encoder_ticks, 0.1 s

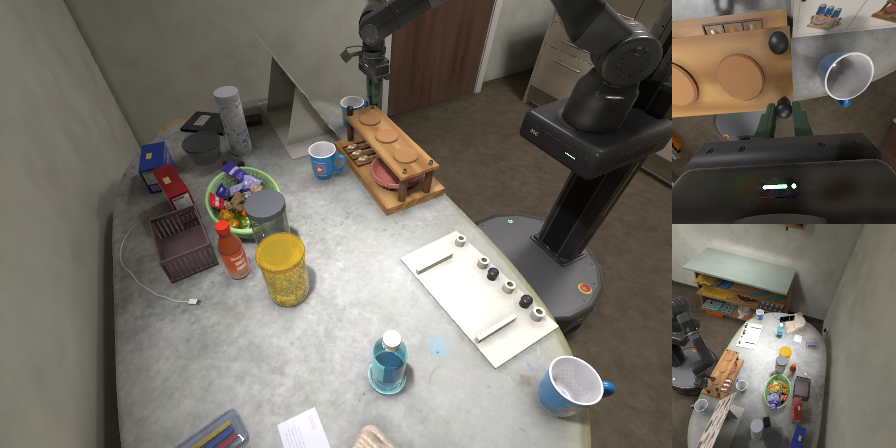R joints 35 57 65 0 59 -35, 521 -408 163, -1 1 -100, 0 -100 -1, 23. Torso joints 514. Base. Camera 1053 553 748, -25 -64 -73, -91 41 -5
2451,2696,2786,2048,2714,1648,23,514,0,0,2048

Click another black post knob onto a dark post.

2451,2702,2787,2047,2707,1648,0,514,0,0,2048
